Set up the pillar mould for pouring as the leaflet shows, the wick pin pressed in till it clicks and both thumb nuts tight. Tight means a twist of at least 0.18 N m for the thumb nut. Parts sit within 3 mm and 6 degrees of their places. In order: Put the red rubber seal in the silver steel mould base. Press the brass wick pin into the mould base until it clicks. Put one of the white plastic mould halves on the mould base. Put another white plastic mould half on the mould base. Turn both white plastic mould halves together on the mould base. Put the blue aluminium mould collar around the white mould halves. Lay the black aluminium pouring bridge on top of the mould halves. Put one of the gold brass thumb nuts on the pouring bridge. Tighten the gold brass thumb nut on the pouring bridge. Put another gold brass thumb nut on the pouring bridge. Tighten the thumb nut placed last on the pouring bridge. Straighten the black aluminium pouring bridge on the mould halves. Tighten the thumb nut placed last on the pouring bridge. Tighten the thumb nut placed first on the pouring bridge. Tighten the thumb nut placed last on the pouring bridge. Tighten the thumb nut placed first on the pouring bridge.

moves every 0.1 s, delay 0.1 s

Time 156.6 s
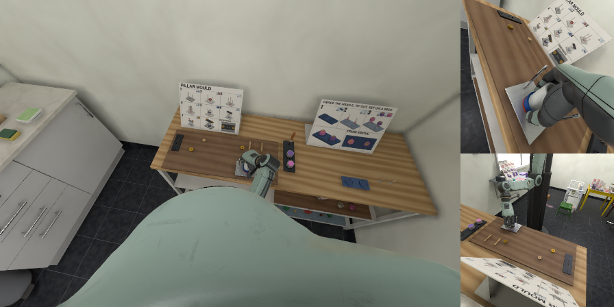C559 R529723364500600499454501589051t520521648i527591650m505591650r484585646e509665262

R500501500
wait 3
Rt500506500i500496500m500498500
Rt500501500i500499500m500499500
Rt500499500i500501500m500501500r500501500
hold
Rt500499500i500501500m500501500r500502500
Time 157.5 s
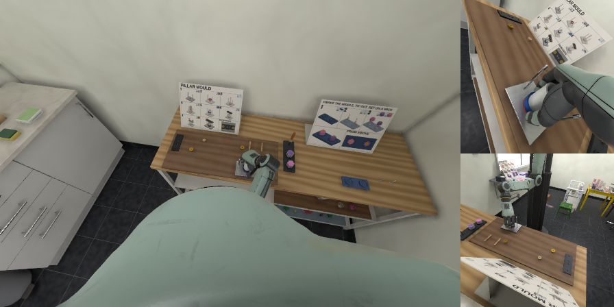C559 R529723364500600499454501589053t520519649i527592650m505592650r484585646e509665262

Ri500501500m500501500r500502500
Rt500495500i500505500m500505500r500505500
Rt500494500i500506500m500506500r500510500
Ri500505500r500512500
Rt500498500r500508500
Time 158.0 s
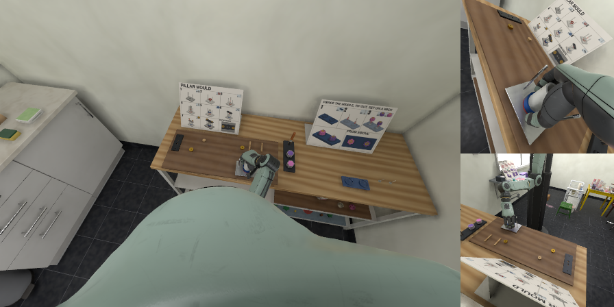C559 R529723364500600499454501589063t520515649i527597650m505597650r484592646e509665262

hold
hold
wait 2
R500495500
R500489500
R500484499
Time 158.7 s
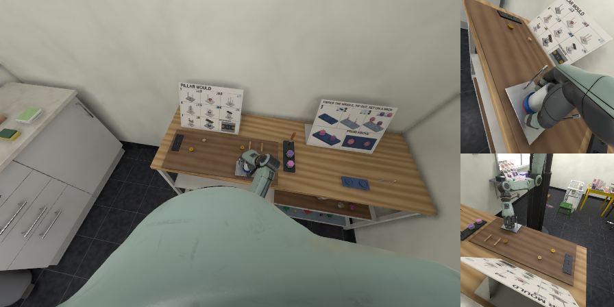C559 R529722364500600499454501589067t519513649i527599650m505599650r484600646e509665262

R500481499
R500478500
R500476500
R500475501
R501475501
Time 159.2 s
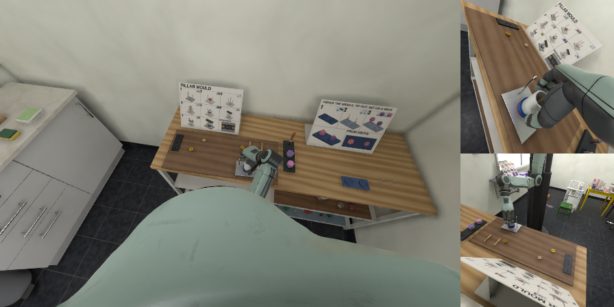C559 R529711363500600500454500589067t519513649i527599650m505599650r484600646e509665262

R501475501
R500476500
R499478500
R499480500
R500484500
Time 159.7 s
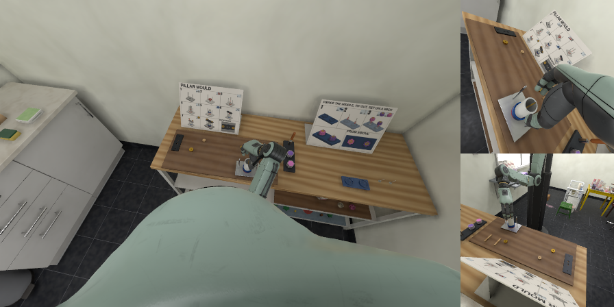C559 R529697364501600500454500589067t519513649i527599650m505599650r484600646e510664265

R500488500
R500493500
hold
hold
hold
